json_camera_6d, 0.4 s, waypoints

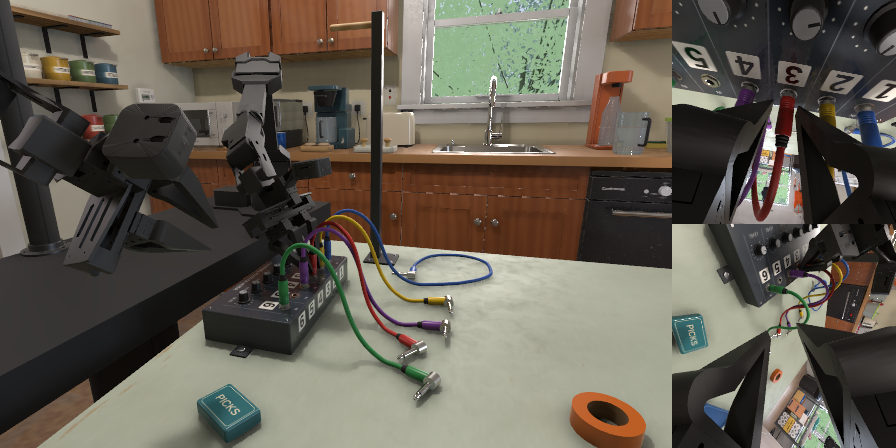R -134 10 407, 55 45 71, 14 -88 45, 26. L -37 61 622, 52 85 -1, 42 -25 87, 22. Camera 295, -2 -96 -27
{"right": {"position": [-0.134, 0.010, 0.407], "rotation": [-0.826, 0.150, 0.544, 0.138, -0.881, 0.453], "gripper": 0.026}, "left": {"position": [-0.037, 0.061, 0.622], "rotation": [-0.741, 0.458, 0.491, 0.422, -0.252, 0.871], "gripper": 0.022}}

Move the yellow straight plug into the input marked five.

{"right": {"position": [-0.134, 0.010, 0.407], "rotation": [-0.825, 0.150, 0.544, 0.138, -0.881, 0.452], "gripper": 0.026}, "left": {"position": [-0.052, 0.046, 0.641], "rotation": [-0.740, 0.458, 0.493, 0.422, -0.254, 0.870], "gripper": 0.022}}
